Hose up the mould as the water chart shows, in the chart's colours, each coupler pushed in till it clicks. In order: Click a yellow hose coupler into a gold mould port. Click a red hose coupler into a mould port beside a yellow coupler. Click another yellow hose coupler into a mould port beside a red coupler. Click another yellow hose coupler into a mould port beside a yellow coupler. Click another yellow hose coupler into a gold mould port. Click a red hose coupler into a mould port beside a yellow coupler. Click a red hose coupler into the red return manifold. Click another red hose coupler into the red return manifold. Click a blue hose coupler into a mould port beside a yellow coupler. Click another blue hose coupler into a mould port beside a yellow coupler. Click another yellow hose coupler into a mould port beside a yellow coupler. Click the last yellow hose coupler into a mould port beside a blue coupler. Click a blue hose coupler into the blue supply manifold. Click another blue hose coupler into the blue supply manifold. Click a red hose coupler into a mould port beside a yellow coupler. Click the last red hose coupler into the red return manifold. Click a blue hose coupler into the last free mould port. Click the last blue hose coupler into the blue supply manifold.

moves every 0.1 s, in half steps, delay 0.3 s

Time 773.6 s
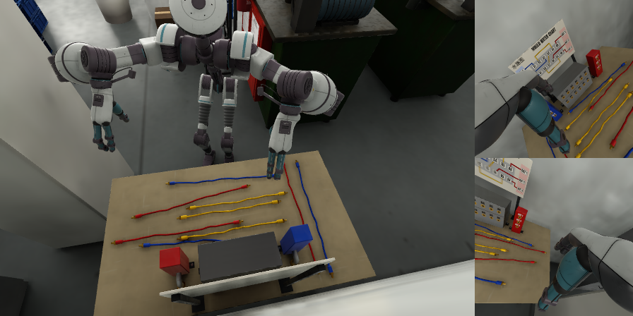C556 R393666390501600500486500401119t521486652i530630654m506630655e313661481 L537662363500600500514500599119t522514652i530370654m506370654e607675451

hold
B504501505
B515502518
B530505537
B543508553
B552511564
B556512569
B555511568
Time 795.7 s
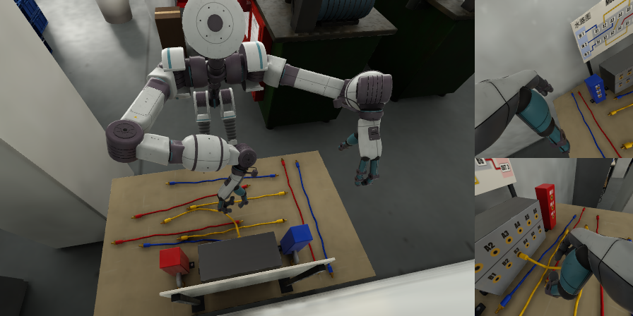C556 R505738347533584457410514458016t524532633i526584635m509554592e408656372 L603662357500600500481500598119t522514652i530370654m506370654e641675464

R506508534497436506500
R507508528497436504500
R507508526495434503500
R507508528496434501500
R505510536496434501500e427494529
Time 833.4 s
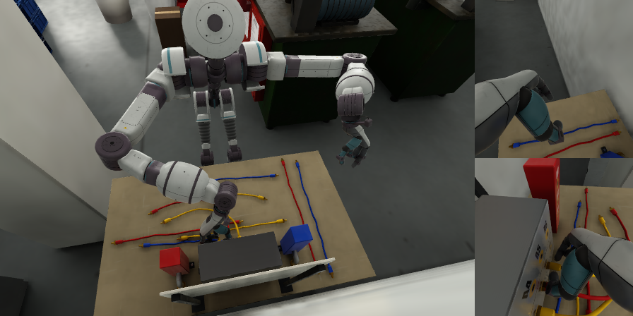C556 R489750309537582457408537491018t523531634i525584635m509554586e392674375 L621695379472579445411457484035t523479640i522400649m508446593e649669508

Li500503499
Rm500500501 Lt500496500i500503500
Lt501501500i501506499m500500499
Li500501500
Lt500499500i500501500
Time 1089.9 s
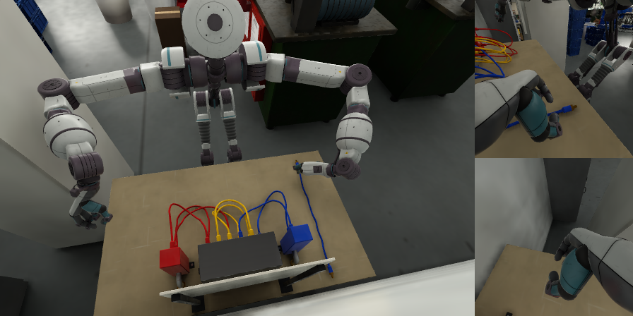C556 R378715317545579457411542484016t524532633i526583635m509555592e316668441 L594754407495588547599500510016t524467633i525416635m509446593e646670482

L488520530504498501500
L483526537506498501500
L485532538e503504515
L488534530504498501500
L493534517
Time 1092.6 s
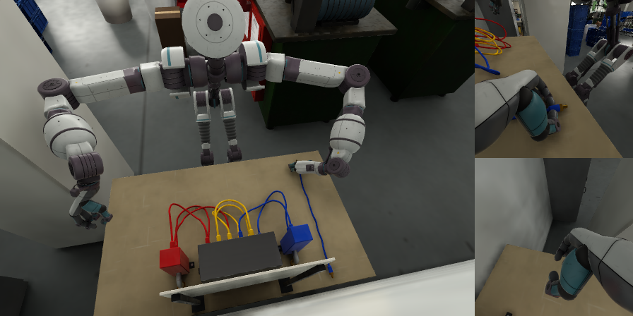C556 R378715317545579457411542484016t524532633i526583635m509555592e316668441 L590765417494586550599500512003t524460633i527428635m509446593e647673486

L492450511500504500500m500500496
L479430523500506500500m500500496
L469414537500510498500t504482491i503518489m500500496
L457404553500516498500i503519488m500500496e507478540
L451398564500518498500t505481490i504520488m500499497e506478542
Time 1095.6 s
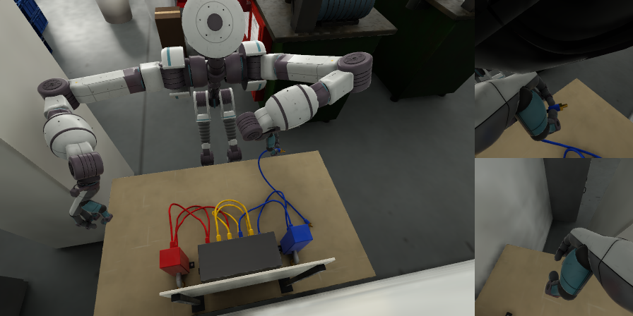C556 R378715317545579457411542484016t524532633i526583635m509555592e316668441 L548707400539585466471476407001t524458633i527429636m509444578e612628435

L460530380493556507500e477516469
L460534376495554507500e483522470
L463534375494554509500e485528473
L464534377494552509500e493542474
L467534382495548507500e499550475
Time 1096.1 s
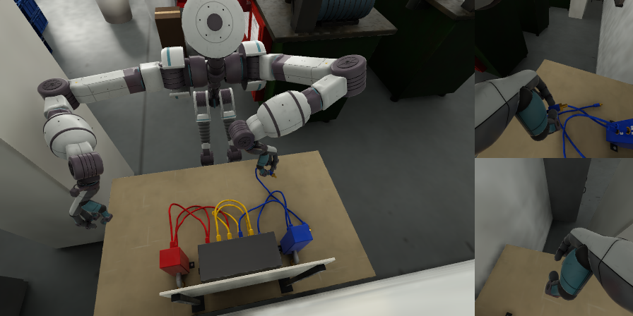C556 R378715317545579457411542484016t524532633i526583635m509555592e316668441 L538713372513585448431470434001t524458633i527429636m509444578e604627427

L478538392495538507500e493548474
L488542402495528505500e492538478
L499542418495516503500e490532480
L506536434497508504500
L510526449
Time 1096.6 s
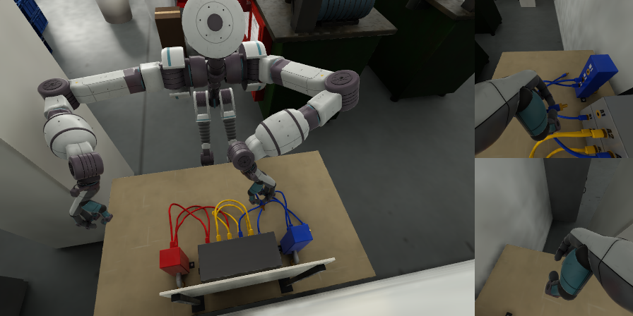C556 R378714317545579457411542484016t524532633i526583635m509555592e316668441 L528722342486583447412465468001t524458633i527429636m509444578e600637419

L511516463
L508508477
L505502487
L501500494
L500500498498500500500
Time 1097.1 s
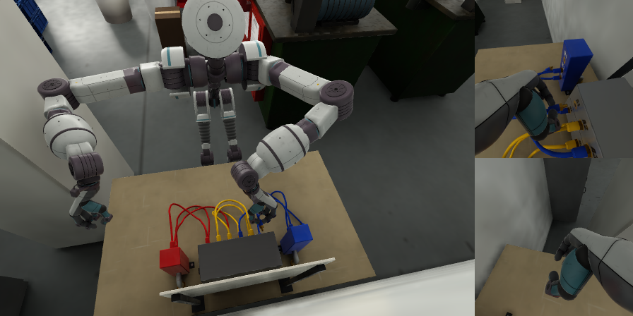C556 R378715317545579457411542484016t524532633i526583635m509555592e316668441 L528730326480583448411463475001t524458633i527429636m509444578e596644414

hold
hold
hold
hold
hold
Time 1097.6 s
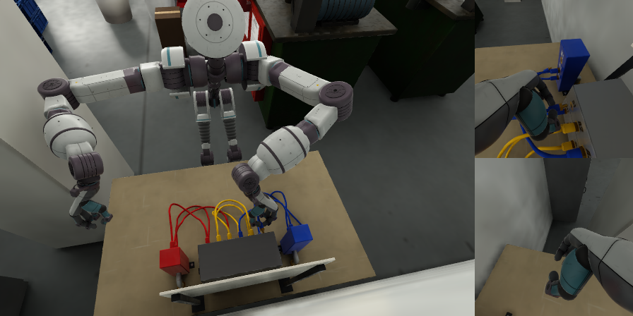C556 R378715317545579457411542484016t524532633i526583635m509555592e316668441 L529731324480582447411463476001t524458633i527429636m509444578e596644414

L501496494502506500500
L502492488504510501500
L503492486504508501500
L502498488
L501504492
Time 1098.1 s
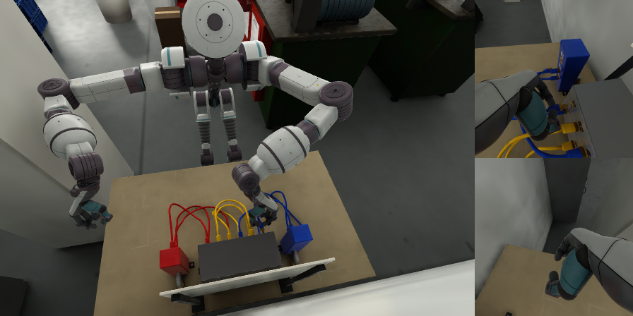C556 R378715317545579457411542484016t524532633i526583635m509555592e316668441 L529731323479582447410463477001t524458633i527429636m509444578e596644414

L503506494t504481491i505520487
L503506494
L503508494
L503506493
L501502492
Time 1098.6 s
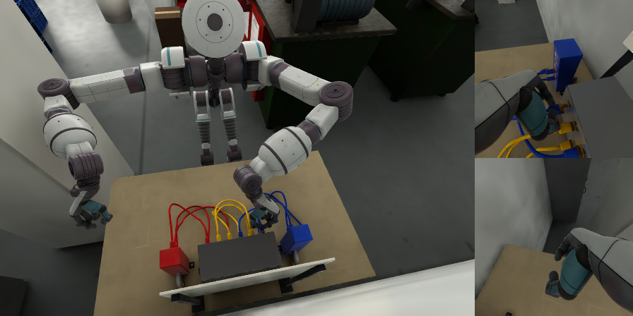C556 R378715317545579457411542484016t524532633i526583635m509555592e316668441 L529730321477583449410463479001t524458633i527429636m509444578e597645414

L504500491
L504500491
hold
hold
hold
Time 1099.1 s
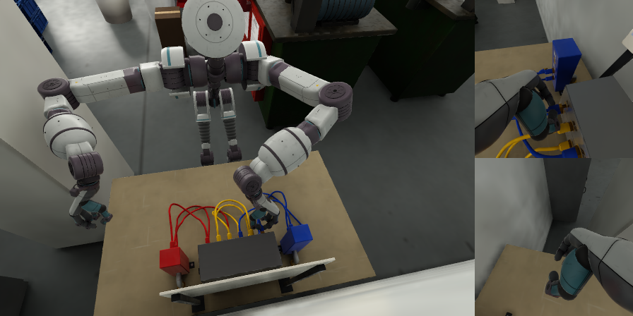C556 R378714318545579457411542484016t524532633i526583635m509555592e316668441 L529730321477583449409463480002t523459633i527429636m509444578e596645414

L504500489
L505500483
L506502481
L506500479
L506498477
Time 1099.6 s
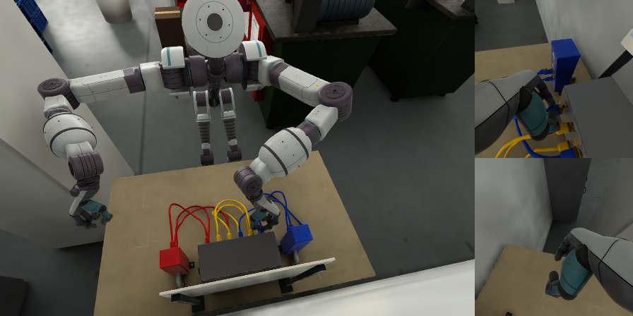C556 R378714318545579457411542484016t524532633i526583635m509555592e316668441 L529730319477583449410463479002t523459633i527429636m509444578e596645414

L507498475t504480490i504519488
L506500479
L507502483
L507506483e494498497
L507510483
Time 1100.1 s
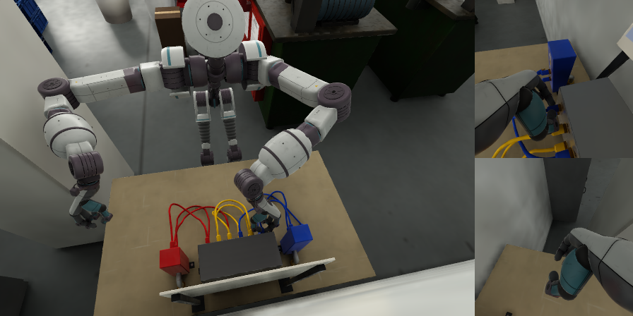C556 R378714318545579457411542484016t524532633i526583635m509555592e316668441 L530730317477583449410463479001t521458633i527429636m509444578e595646413

hold
L505508483
L505504483
L503500484
L504502489
L505504495
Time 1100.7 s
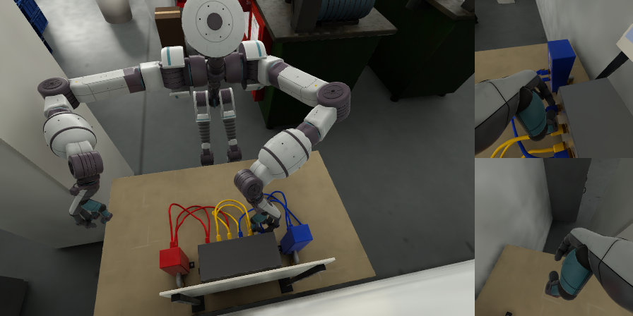C556 R378714318545579457411542484016t524532633i526583635m509555592e316668441 L530730317478583449410463479001t519458632i527429636m509444578e594645413

L504504499
L504504503
L502504502
hold
hold
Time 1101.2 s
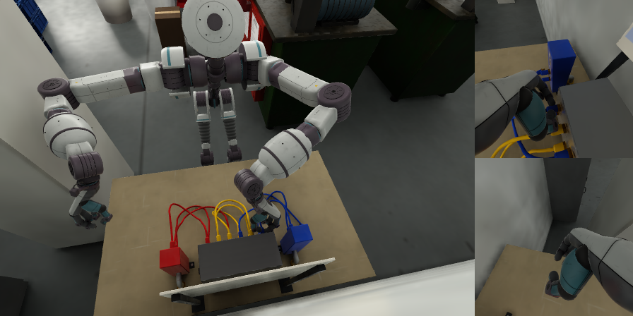C556 R378714317545579457411542484016t524532633i526583635m509555592e316668441 L530730317477583449410463479001t520458632i528429636m509444578e595645413

Lt503490496i501511494
Lt499500500i500501500
Lt500501500i500499500
hold
Lt501500500i500499500
Lt500501500i500498500
Lt500505500i500494500m500500501
Lt502509502i499489499m500501506
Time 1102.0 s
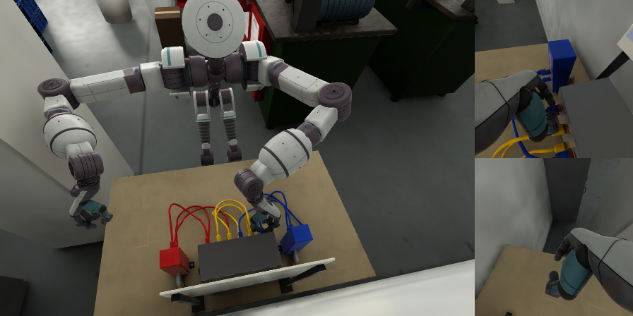C556 R378715317545579457411542484016t524532633i526583635m509555592e316668441 L530730317477583449410463479004t520460633i527428636m509444578e595645413

Lt504512502i499490499m500500507
Lt503505500m500500507
Lt502499499i499498500m500500507
Li499500500m500501506
Lt500497500m500501505
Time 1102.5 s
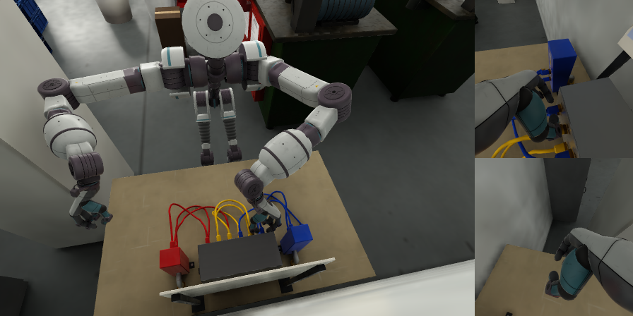C556 R378715317545579457411542484016t524532633i526583635m509555592e316668441 L530730317477583449410463479020t523471634i526417636m509444585e595645413

hold
Lt500499500
hold
R508500501 L502496502
R520502504 L503492505
R546502507500498502500 L504482513
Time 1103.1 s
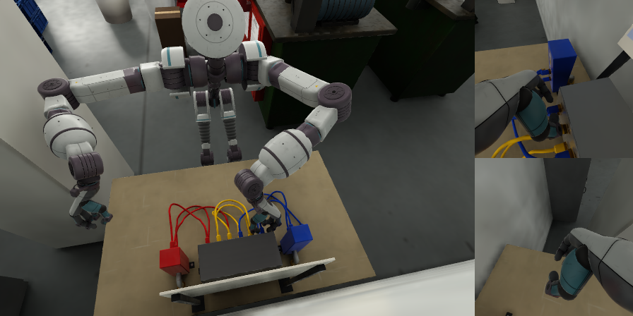C556 R378715317545579457411542484016t524532633i526583635m509555592e316668441 L530730317477583449410463479016t524467633i525416635m509446593e595645413

R571502511499496506500 L503472525
R597502516499494508500 L509462538
R616502520499492508500e534484441 L519456552
R626504522499492508500e539480432 L537458560
R630504523499492508500e549480424 L562464561500500502500
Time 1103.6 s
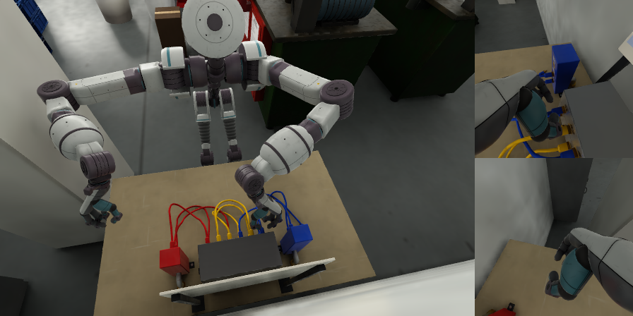C556 R389715319544580458410540482016t524532633i526583635m509555592e318667438 L530726321477583449410463479016t524467633i525416635m509446593e597643415

R632504523499492506500e556480421 L589476556e579490578
R632504521499492508500e563478416 L613484548500502502500e585500589
R630504521499492508500e571478414 L625490540500502502500e587508598
R630506523499492508500e580480413 L629492539e585518602
R630504523499492508500e587482415 L629494539500500502500e576522602
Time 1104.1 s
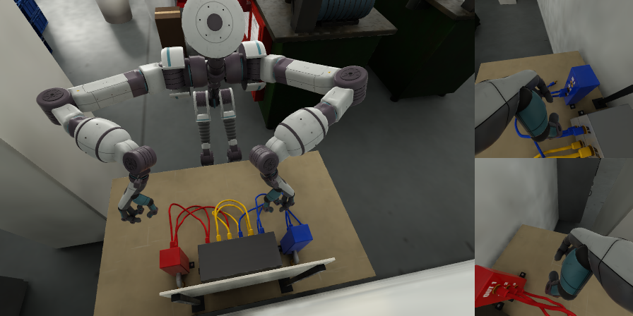C556 R421716325541582459409534475016t524532633i526583635m509555592e329663420 L545717335477582448410462480016t524467633i525416635m509446593e611638429

R630504523497492506500e595482416 L629492539e570522605
R630504523497494506500e603484420 L629492537498500502500e563528606
R630504523499494508500e610484423 L629492537498500502500e557530607
R630506523499492508500e618486427 L629494539498500502500e549532605
R630506521499492508500e620488435 L629494539e544538602
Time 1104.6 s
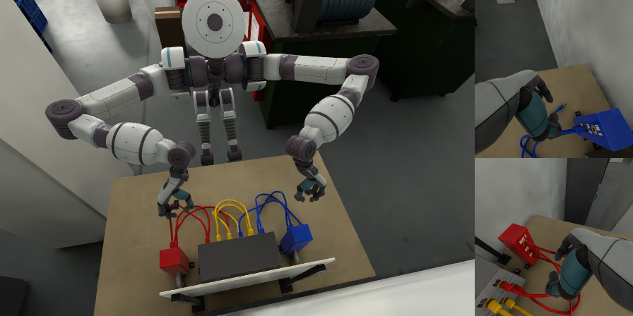C556 R454718331538583460409527469016t524532633i526583635m509555592e350658398 L578714345475581447410461481016t524467633i525416635m509446593e632642455

R630504523497492507500e625490442 L629492537498502502500e540552601
R630504523497492507500e630492449 L629492537e533558594
R630504523497492507500e632492458 L629494539498500502500e526548590
R630504523497492506500e638464469 L629492539498500502500e517536583
R630506523497492506500e640456480 L620492535498500502500e511528569
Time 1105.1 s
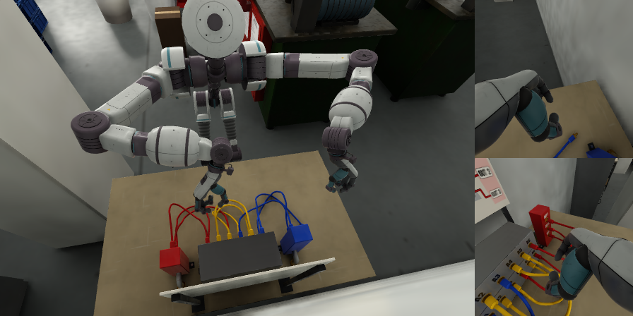C556 R488719337535585460409519462016t524532633i526583635m509555592e380654380 L612712354474580446410459483016t524467633i525416635m509446593e644652482

R628502522497492507500e641466488 L608492531e509524561
R628504522497492507500e645460499 L585496526498500500500e504518542
R628504522497492507500e645466507 L558496517498500500500
R628504522495492505500e638482512 L531496508
R628506524497492506500
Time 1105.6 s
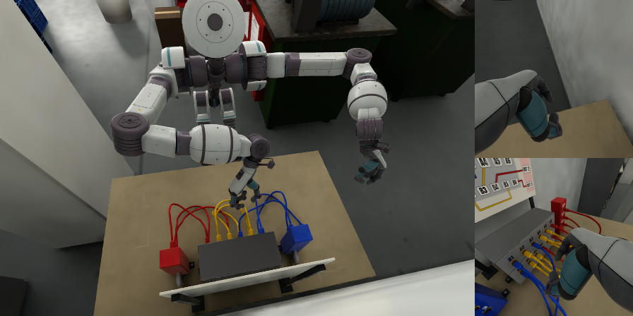C556 R521720343531586460411512456016t524532633i526583635m509555592e416647373 L643710364472579445411458484016t524467633i525416635m509446593e649661501

R628504522497492506500
R630504523495492505500e623548517 L498500500
R625510518495492505500e606592512 Le500504498
R612522511495494505500e593614512
R591540495495496503500e578596517
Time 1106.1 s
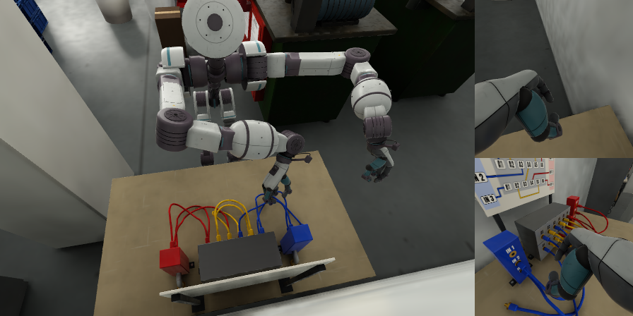C556 R554721349529587460414505450016t524532633i526583635m509555592e451644376 L648710365473579445411458484016t524467633i525416635m509446593e649663505

R567564482496496501500e558594515
R540586469e535592511
R520600461e513602507
R507598461e505588505
R501592472e497578506
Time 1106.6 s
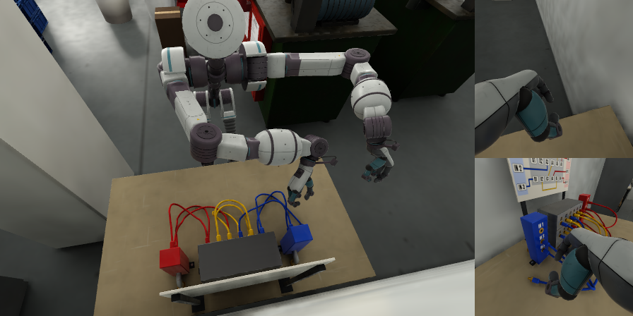C556 R578731349526587459416500446016t524532633i526583635m509555592e475667381 L649710365473579445411458484016t524467633i525416635m509446593e649664505

R499566484e495562505
R497542493e493546503
R496526497e496530501
Re496516501
hold
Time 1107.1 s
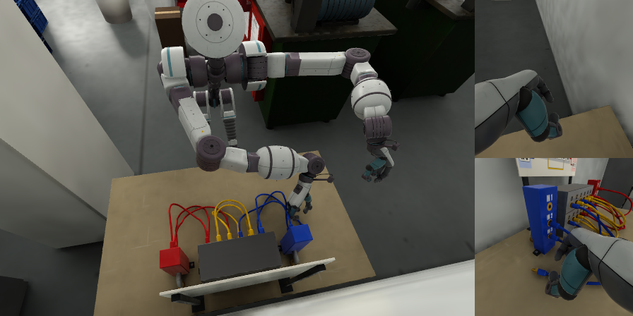C556 R581752342527587459416500446016t524532633i526583635m509555592e478687383 L649710365473579445411458484016t524467633i525416635m509446593e649663505

hold
hold
hold
hold
R503504494502500502500
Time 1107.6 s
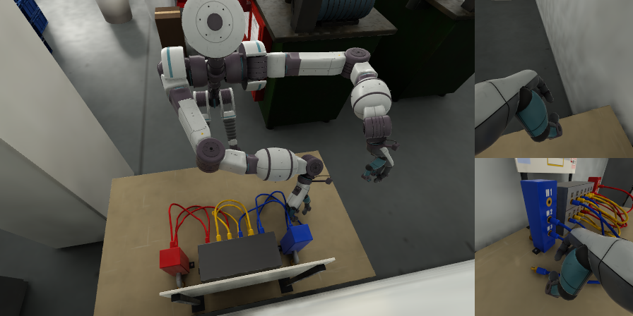C556 R580754342527587458416500446016t524532633i526583635m509555592e477692383 L648710365473579445411458484016t524467633i525416635m509446593e649663505

R507510485507500505500
R515520474513500509500
R519528465516500511500
R519534467515500509500
R513534474511500506500
R507532487
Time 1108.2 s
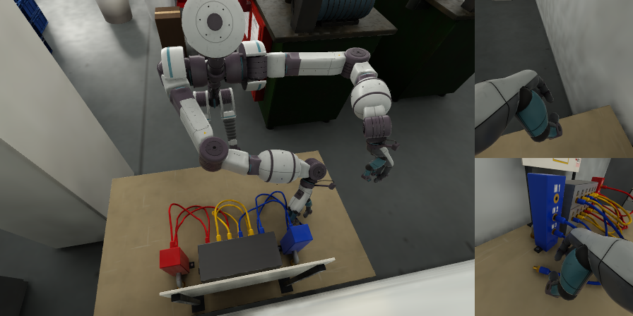C556 R582757338523590464416500446016t524532633i526583635m509555592e480692385 L648710365473579445411458484016t524467633i525416635m509446593e649663505

R501530494
R500524500
R500516500500500500500
R502508500
hold
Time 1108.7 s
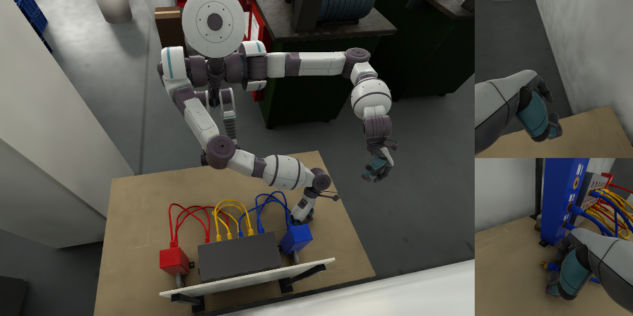C556 R584766334519593470416500446016t524532633i526583635m509555592e488695389 L648710365473579445411458484016t524467633i525416635m509446593e649663505

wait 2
R500502498t500502501i501497501
R503498496t500504501i501496501
Ri501495500
Rt500503500i500495500
Rt500502500i500495500
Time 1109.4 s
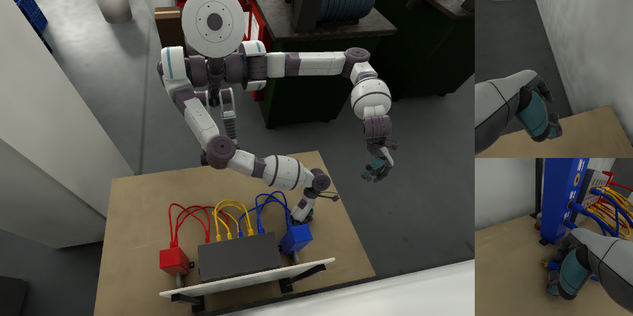C556 R584766334520593470416500446015t524533633i526583635m509555592e488696390 L648710365473579445411458484016t524467633i525416635m509446593e649663505

Ri500495500
Rt500502500i501495500
Rt500503500i501495500
Rt500499500i500499500
R500500500t500507497i501493496m500500499
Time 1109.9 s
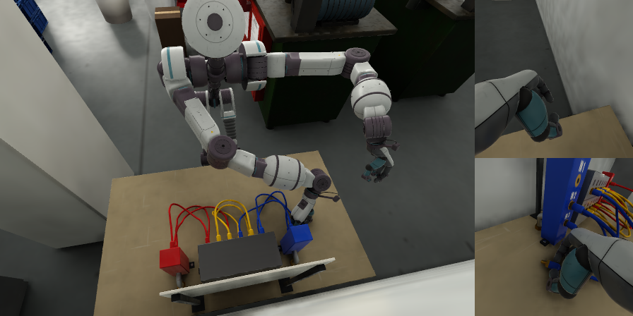C556 R585766334519593470416500446006t525538633i527575636m509555592e488696390 L648710365473579445411458484016t524467633i525416635m509446593e649663505

Rt501514493i502487492m500499496
R500498500t503520490i504482489
R500492500t503519491m500500496
R500484502t503520491i504482490m500500496
R499474508m500500496
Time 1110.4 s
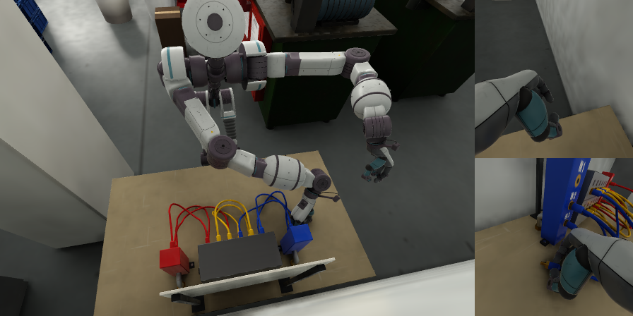C556 R585766334519593470416500446003t524540633i527571635m509555591e488696390 L649710365473579445411458484016t524467633i525416635m509446593e649663505

R496466520m500500496
R494464544m500500496
R490464563
R488460575502504500500t504520490m500500496
R490448575502508498500e489490492
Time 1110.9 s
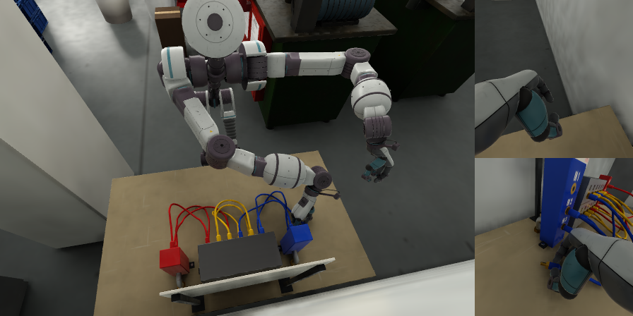C556 R584761336520593470416500446001t523541633i527570635m509554584e487693389 L649710365473579445411458484016t524467633i525416635m509446593e649663505

R497424558504512499500e503472496
R502402533504516499500m500502499e514440501
R509386508504518499500e526404505
R509388494505520497500e529400510
R503406493505518497500e519412510
